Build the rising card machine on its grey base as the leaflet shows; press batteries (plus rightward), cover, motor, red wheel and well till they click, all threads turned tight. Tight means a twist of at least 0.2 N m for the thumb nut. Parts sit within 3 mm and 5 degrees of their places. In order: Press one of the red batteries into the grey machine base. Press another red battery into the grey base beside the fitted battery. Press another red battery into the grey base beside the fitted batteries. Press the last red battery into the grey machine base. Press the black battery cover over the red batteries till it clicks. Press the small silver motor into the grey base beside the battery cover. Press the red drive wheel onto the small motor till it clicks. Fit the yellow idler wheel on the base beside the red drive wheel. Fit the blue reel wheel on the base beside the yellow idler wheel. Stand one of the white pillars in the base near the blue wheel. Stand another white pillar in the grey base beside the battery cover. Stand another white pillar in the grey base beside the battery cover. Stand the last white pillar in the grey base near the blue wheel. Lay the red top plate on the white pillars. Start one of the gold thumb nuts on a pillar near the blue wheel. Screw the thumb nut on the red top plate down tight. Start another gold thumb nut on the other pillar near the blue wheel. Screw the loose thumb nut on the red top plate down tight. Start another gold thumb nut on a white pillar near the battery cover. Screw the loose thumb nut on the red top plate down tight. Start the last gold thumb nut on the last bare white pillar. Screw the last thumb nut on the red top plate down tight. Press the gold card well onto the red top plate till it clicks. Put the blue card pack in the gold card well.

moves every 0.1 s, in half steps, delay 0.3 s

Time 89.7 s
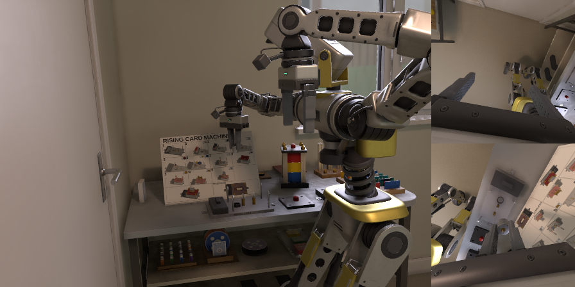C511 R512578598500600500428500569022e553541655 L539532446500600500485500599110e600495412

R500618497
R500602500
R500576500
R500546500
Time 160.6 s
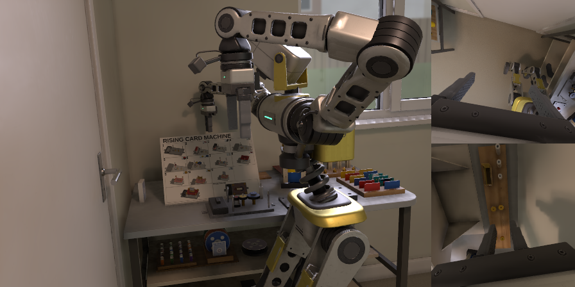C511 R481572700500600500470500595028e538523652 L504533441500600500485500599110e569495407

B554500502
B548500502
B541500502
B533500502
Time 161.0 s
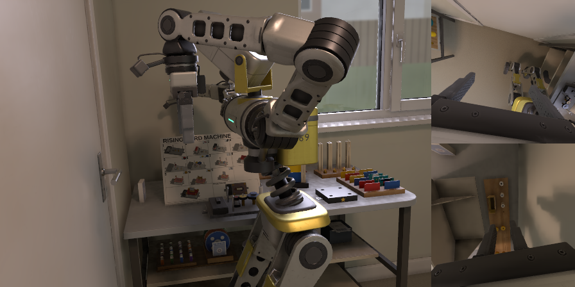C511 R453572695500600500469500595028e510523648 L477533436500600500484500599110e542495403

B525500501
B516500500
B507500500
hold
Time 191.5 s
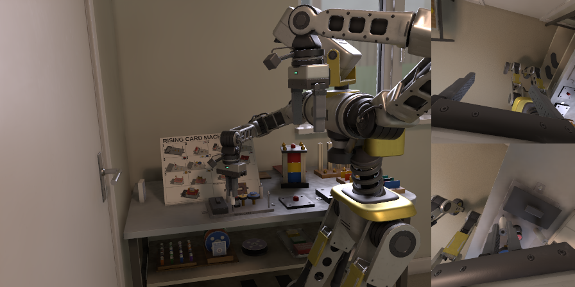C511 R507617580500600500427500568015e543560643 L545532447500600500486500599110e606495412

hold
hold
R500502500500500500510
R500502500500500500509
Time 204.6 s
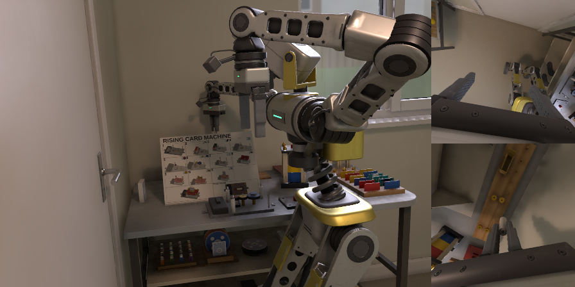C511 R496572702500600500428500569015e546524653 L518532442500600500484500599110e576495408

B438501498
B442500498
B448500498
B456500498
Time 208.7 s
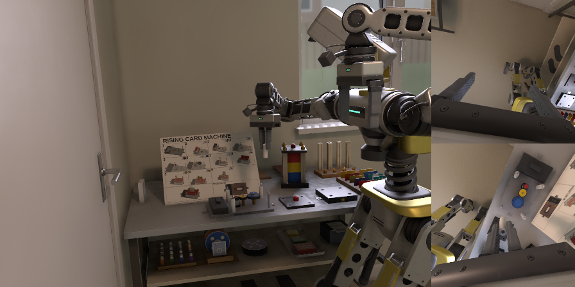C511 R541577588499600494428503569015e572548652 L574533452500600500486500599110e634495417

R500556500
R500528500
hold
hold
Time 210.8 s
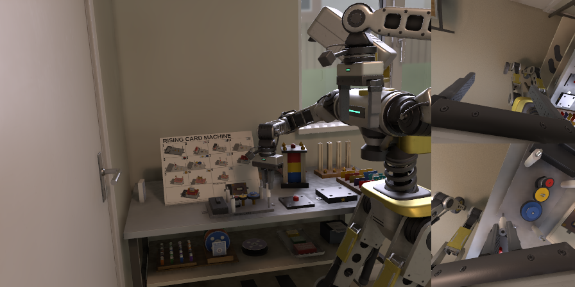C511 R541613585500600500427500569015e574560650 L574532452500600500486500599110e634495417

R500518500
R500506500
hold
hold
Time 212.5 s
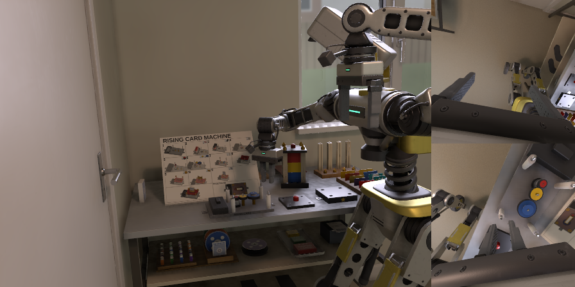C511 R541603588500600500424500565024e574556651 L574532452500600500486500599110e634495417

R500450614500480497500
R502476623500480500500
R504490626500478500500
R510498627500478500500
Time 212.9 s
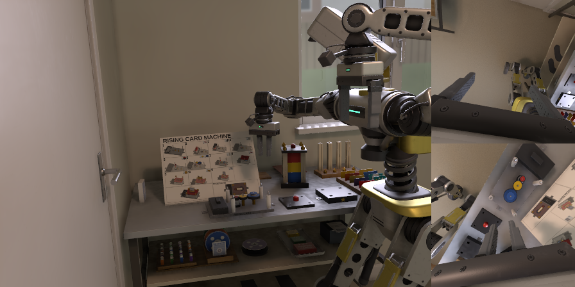C511 R541581603500600500415500553024e584542659 L574533452500600500486500599110e634495417

R515500627501480502500e583444496
R522500627501478502500
R530500626500478500500
R537500623502478499500
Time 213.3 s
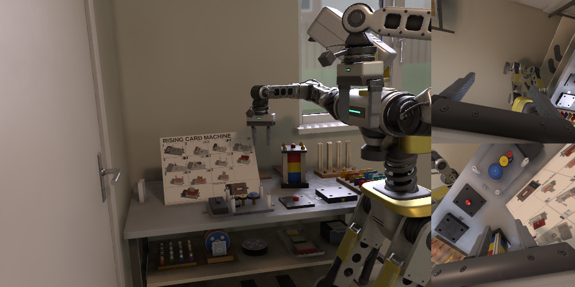C511 R542578630500600499408501538048e606524663 L574532452500600500486500599110e634495417

R543500618503478500500
R552500616503478500500
R560500613500478500500
R564500609500478500500e532502493
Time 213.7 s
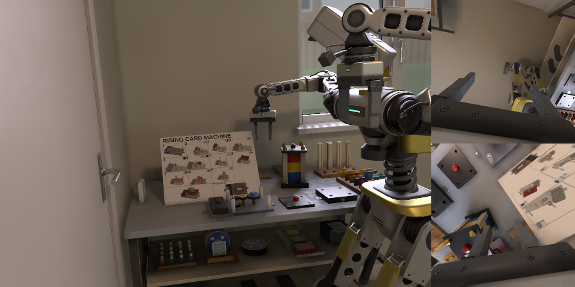C511 R548578658500600499403500523048e620517660 L574533452500600500486500599110e634495417

R569500606502480499500
R574508602502480499500
R576520598502478499500
R571544589502480499500
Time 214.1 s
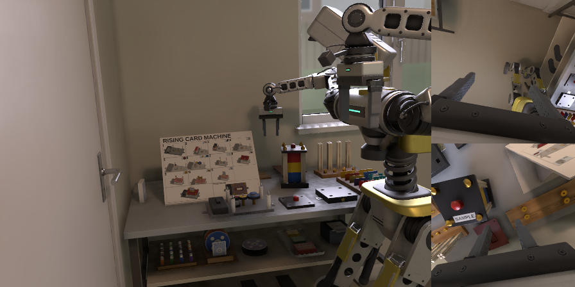C511 R561578683499600499400500507048e628515658 L574532452500600500486500599110e634495417

R562572576502482499500
R547598557502486499500
R533614540e481548515
R521618527
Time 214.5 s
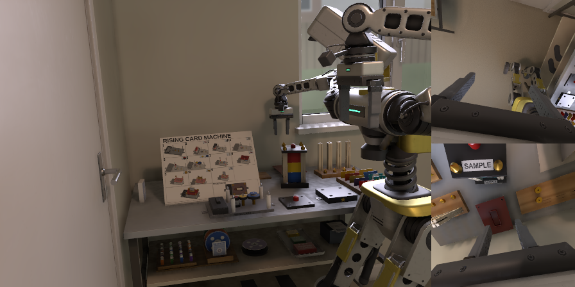C511 R577583705500600499400500493048e631517658 L574533452500600500486500599110e634495417

R509616515
R503598508
R500570503
R500540500
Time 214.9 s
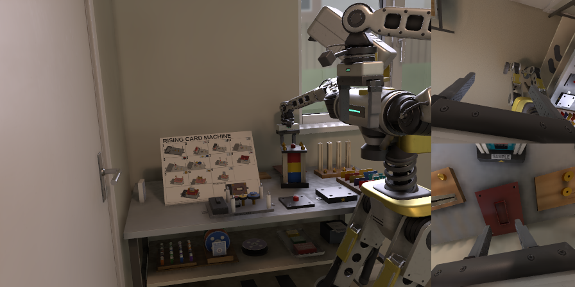C511 R586606715500600499401500487048e627527661 L574532452500600500486500599110e634495417

hold
hold
R500500500
hold
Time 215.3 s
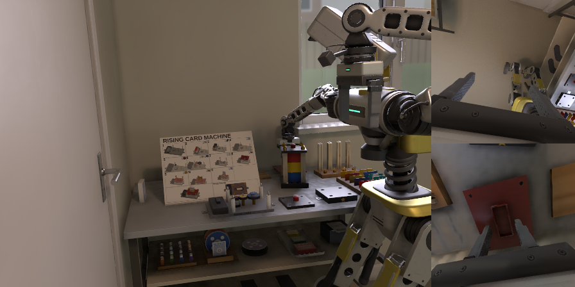C511 R586623716500600500401500487048e620533663 L574532452500600500486500599110e634495417

hold
hold
R499500498
R499502498
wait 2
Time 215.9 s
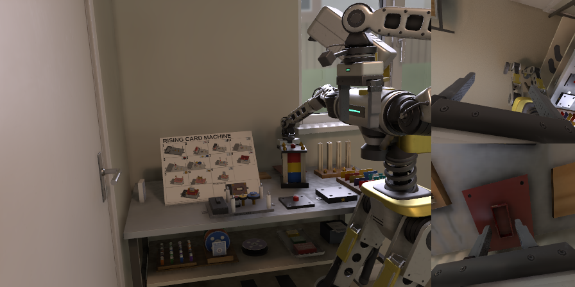C511 R586623716500600500401500487048e620533663 L574532452500600500486500599110e634495417

hold
R502512499
R502524499
R500528500
R500522500
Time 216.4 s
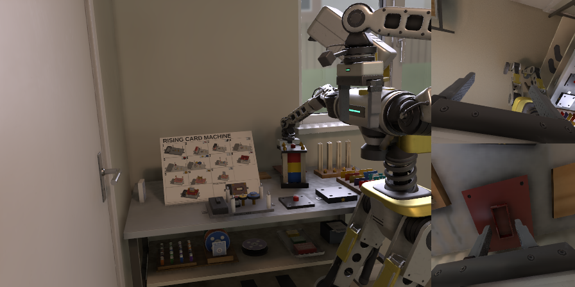C511 R586623716500600500401500486048e620533663 L574532452500600500486500599110e634495417

R500512500
hold
R501500502
R501500502500500500460
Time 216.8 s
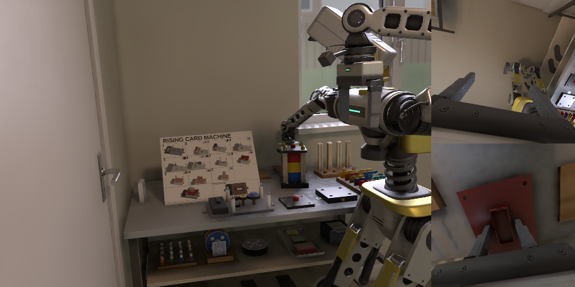C511 R587628715500600500401500486048e618535663 L574532452500600500486500599110e634495417

R500500500500500500460
R500500500500500500460
R500500500500500500490
R500500500500500500490
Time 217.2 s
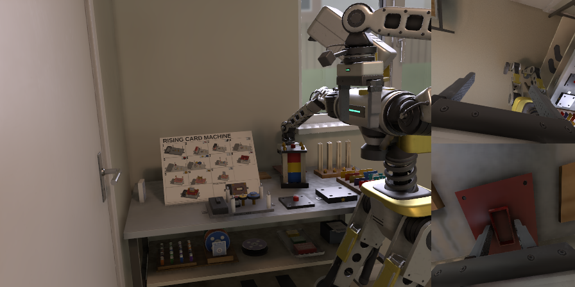C511 R587629716500600500401500486034e617535663 L574532452500600500486500599110e634495417

R500500500500500500490
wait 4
R500496500
R500492500
R492494499
R482498499
hold
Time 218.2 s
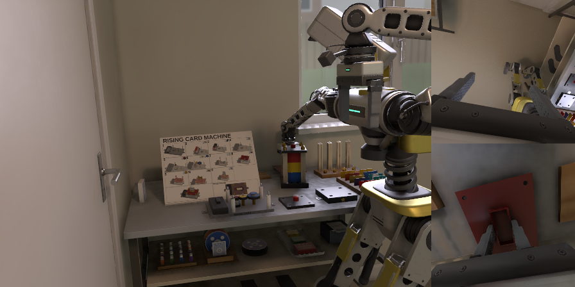C511 R587628716500600500401500486034e617535663 L574532452500600500486500599110e634495417

R496498501
hold
hold
R500476500
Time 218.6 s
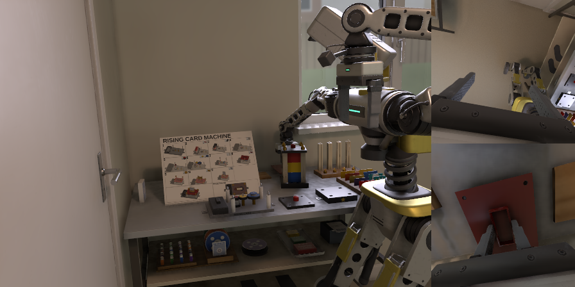C511 R584628715500600500401500486034e616535663 L574532452500600500486500599110e634495417

R500446500
R502416499e542472493
R498394497e545468490
R495382496
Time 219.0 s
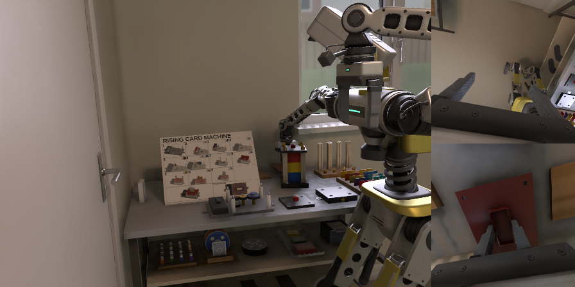C511 R584624716500600500401500486034e617534663 L574532452500600500486500599110e634495417

R492376496501500502500
R488374494505500506500
R484374492511500511500
R477378490522500518500e553466474
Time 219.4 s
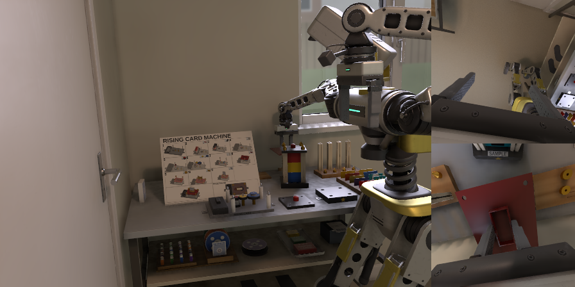C511 R583600715500600501401500486034e626526661 L574532452500600500486500599110e634495417

R469380486528500526500
R454386480528500529500
R438398472522500528500
R415432462510506525500
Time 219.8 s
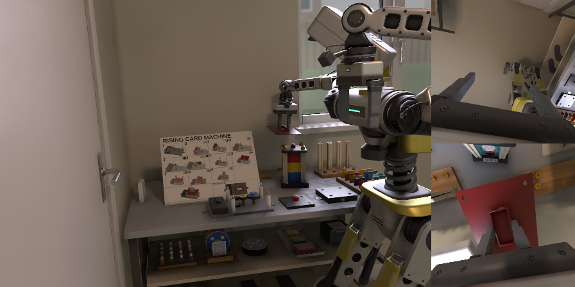C511 R579573713489599514401491486034e635517657 L574533452500600500486500599110e634495417

R398464453498512520500
R389488445488518517500
R388498437482522516500e441508525
R393500431478524514500
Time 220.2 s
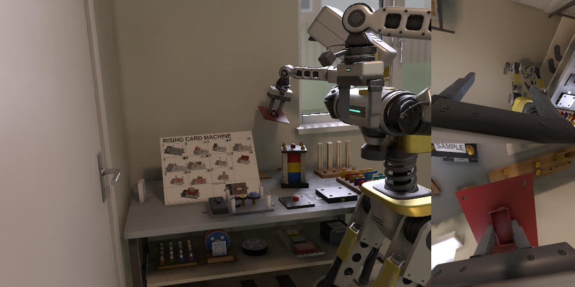C511 R564554706471592526404474487034e641512653 L574532452500600500486500599110e634495417

R398500424477524513500
R407500415477526513500
R415500407476526511500
R427498400475528510500
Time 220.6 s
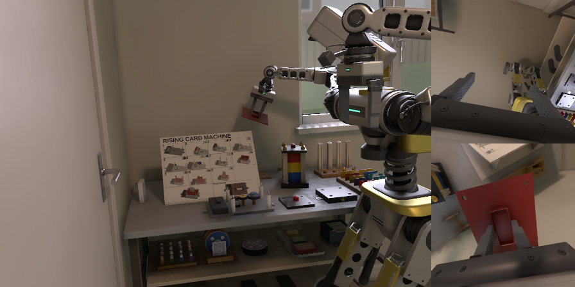C511 R540553692465592519407463508034e628513658 L574532452500600500486500599110e634495417

R438498391473528508500
R455500383472528506500e456530509
R468500378470526503500
R482498375468526502500
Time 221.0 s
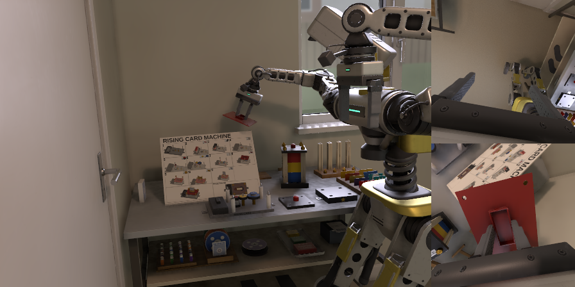C511 R522553671461592510415461534034e615516661 L574532452500600500486500599110e634495417

R493500374469524499500
R503500374470524498500
R509500374471524495500
R516508377473522488500
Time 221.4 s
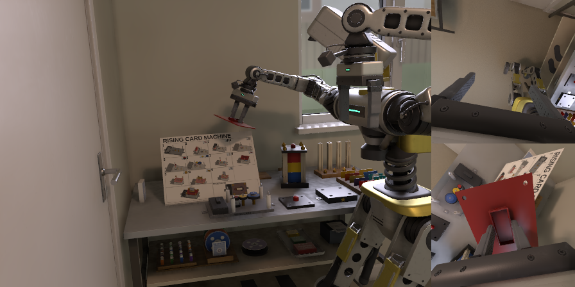C511 R516553643460592497425469558034e606523662 L574532452500600500486500599110e634495417

R517522381477522483500
R516552399486526473500
R516584419497528464500
R512606440508530461500e433544463
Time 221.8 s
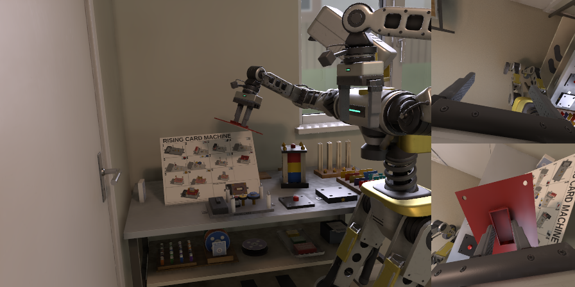C511 R518555616465592485435488575034e594533662 L574532452500600500486500599110e634495417

R508616458515532463500e451524470
R505622474515534471500e464524473
R504624482511534479500e480538478
R503618490507532489500
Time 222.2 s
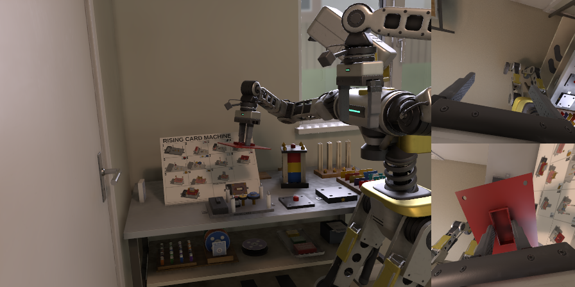C511 R521574600487599491452502588034e575548654 L574533452500600500486500599110e634495417

R502608496503528498500
R502582499500522500500
R502554499498514501500
R500526500500506500500
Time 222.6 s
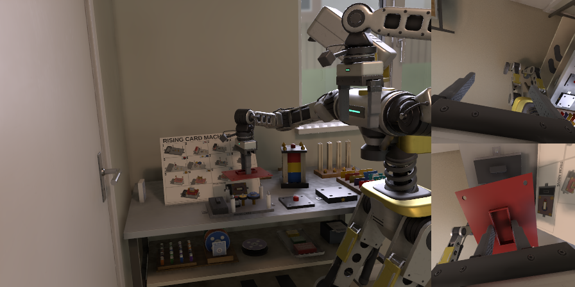C511 R522601596500600500476500597034e570556649 L574532452500600500486500599110e634495417

R500506500500502500500
hold
hold
hold
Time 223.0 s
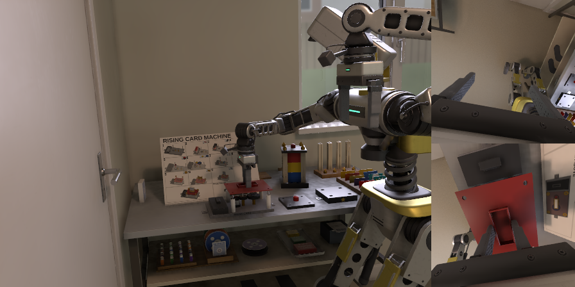C511 R522611596500600500485500599034e572560648 L574532452500600500486500599110e634495417

hold
R501506502
R500514503
R500518500
R500518500
R500518500
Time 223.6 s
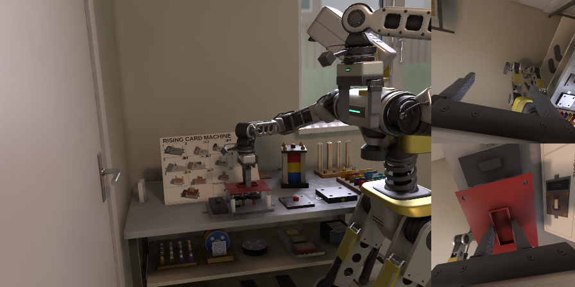C511 R522612596500600500485500599034e572560648 L574532452500600500486500599110e634495417

R500518500
hold
hold
hold
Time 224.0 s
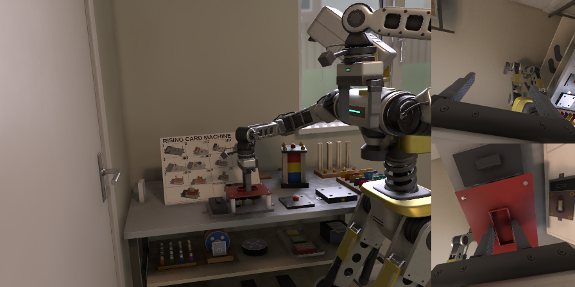C511 R522616596500600500485500599034e572561648 L574532452500600500486500599110e634495417

R500504500500500500510
R500504500500500500508
hold
hold
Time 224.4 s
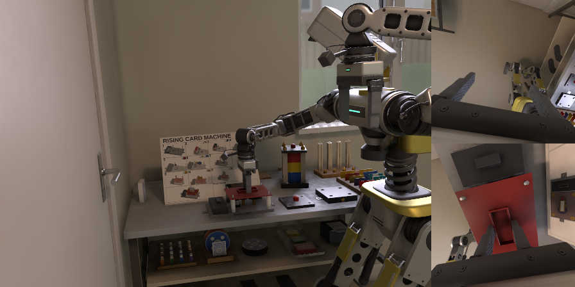C511 R522617596500600500485500599034e572562648 L574533452500600500486500599110e634495417

R500496500
R500474500
R501446502500498500500
R504414505500494500500
R506390508500490500500
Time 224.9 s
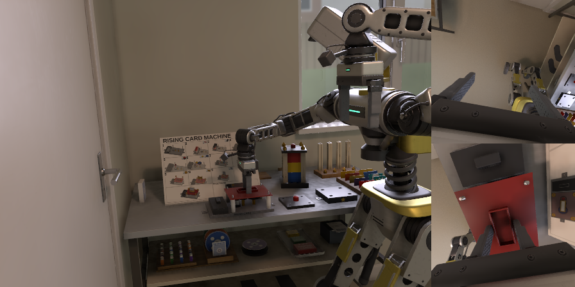C511 R522617596500600500485500599042e572562648 L574533452500600500486500599110e634495417

R511378514498486504500
R518376524495484509493
R529382538488486517500
R540392552486486524500
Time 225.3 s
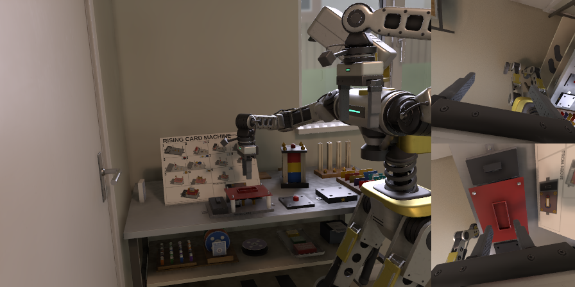C511 R523599597499600500481500598042e571556650 L574532452500600500486500599110e634495417

R551412569493486521500
R558434582500488513500
R560462597505488509500e659390506
R559484611509488505500e653410485
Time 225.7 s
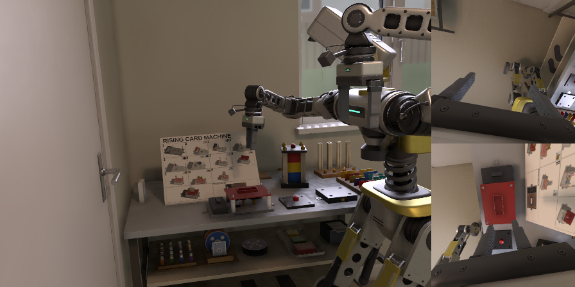C511 R529573605487599492469504595035e584541659 L574533452500600500486500599110e634495417

R550496620512488509500e633444473
R538500625514488512500
R524500628516488511500
R508500631518488507500
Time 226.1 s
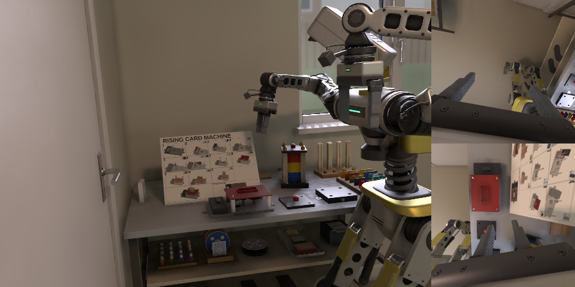C511 R542564626480598493460498592035e617518661 L574532452500600500486500599110e634495417

R492502630517488502500
R481504629516488498500
R470514624514488492500
R463528619512488486500e424524526
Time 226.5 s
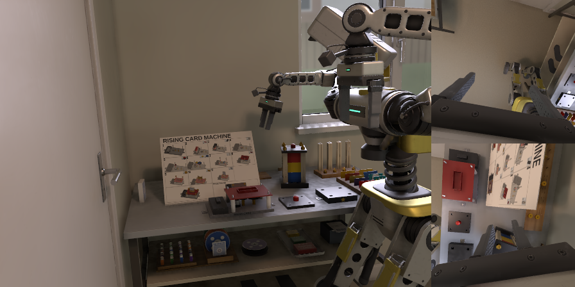C511 R547564654472596502453485587035e635515656 L574532452500600500486500599110e634495417

R464558604506488478500e407536527
R467586581497486470500e393550522
R480610546491486469500
R491628515489490473500
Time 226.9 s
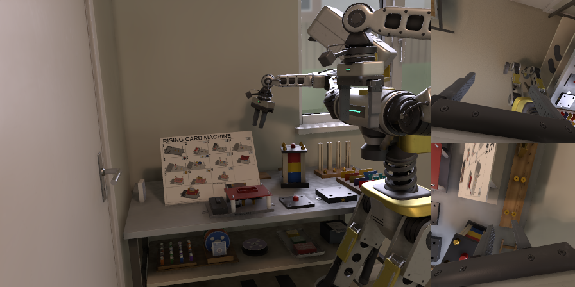C511 R542567682477597508444480580035e625517660 L574533452500600500486500599110e635495417

R497632500494494482500
R498632497
R499626498
R500618497
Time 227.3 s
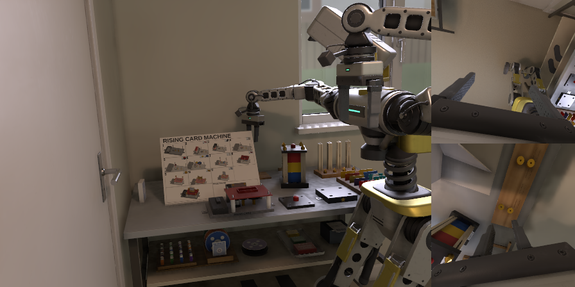C511 R538589694497600501434497575035e605528663 L574532452500600500486500599110e635495417

R500592497
R499560498
R500528500
R500510500
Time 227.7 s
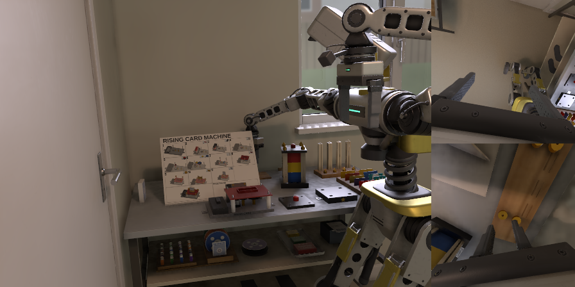C511 R538617693501600500433500575035e597535662 L574532452500600500486500599110e635495417

hold
hold
hold
hold
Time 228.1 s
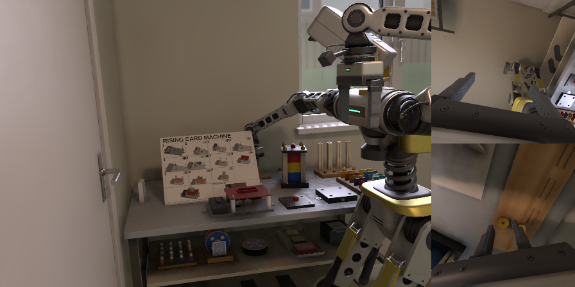C511 R538625693500600500433500575035e594538662 L574532452500600500486500599110e634495417

R500498500
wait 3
R500512500
R500526500
R499530498
R499524498
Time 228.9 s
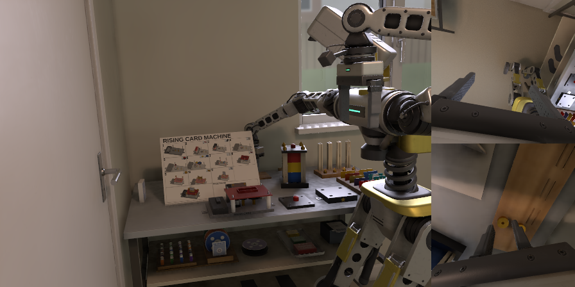C511 R538625693500600500433500575035e594538662 L574532452500600500486500599110e634495417

R501512502
hold
hold
R499500498500500500465
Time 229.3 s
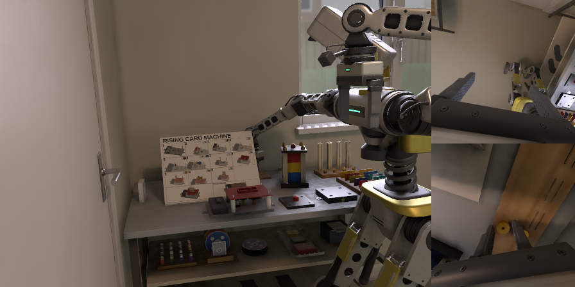C511 R537631693500600500433500575035e592541661 L574532452500600500486500599110e634495417

hold
hold
R500500500
hold
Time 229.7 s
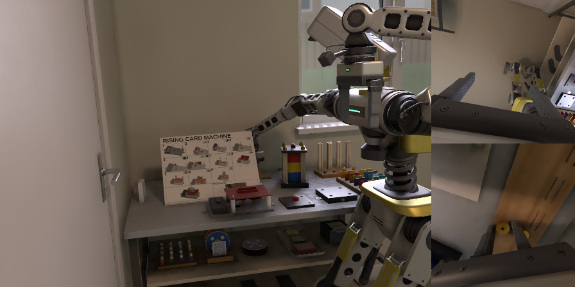C511 R538631693500600500433500575025e592541661 L574532452500600500486500599110e634495417

hold
R500476500
R500446500
R501414502
R500392500
R500378500
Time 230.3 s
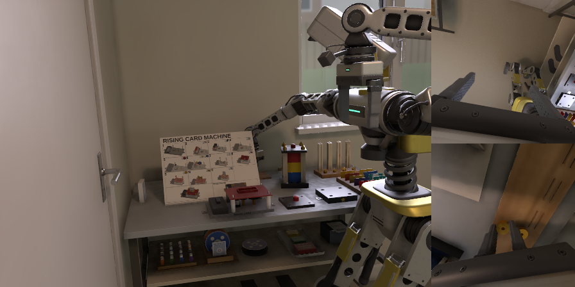C511 R537628693500600500433500575025e593540661 L574532452500600500486500599110e634495417

R500374500498498501500
R500374500498490501500
R505384494499478498500e518490501
R527424459500454497500e543476500
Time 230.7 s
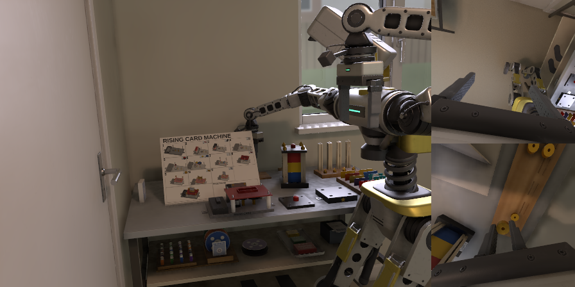C511 R537603693500600500433500574025e600531663 L574532452500600500486500599110e634495417

R550468421500430500500e579456494
R562494397500418500500e585454489
R560502388499414498500e575464485
R549504384498412497500e557476486
